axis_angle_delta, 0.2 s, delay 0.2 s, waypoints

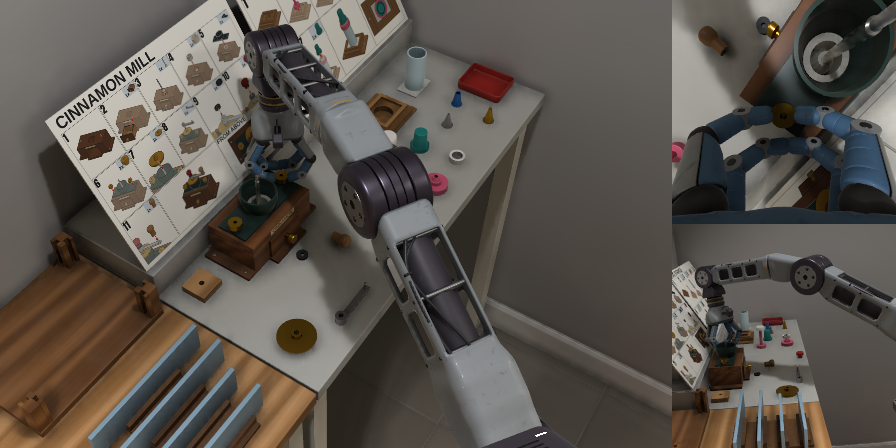R 936 -328 74, -13 16 -98, 78 63 -1, 17, tips 19 -17 130, 18 17 130, -18 9 128, -18 -1 127. Camera 252 534 1194, 36 -55 -75, -83 -55 1

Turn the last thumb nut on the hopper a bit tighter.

position: -0.2 -0.1 0.0; rotation: 0.05 0.02 -1.00 6.9; gripper: 0.2; thumb: -0.1 1.9 -1.2; index: 0.0 -2.8 -1.9; middle: 0.0 -2.2 -1.6; ring: 0.0 1.9 -1.6
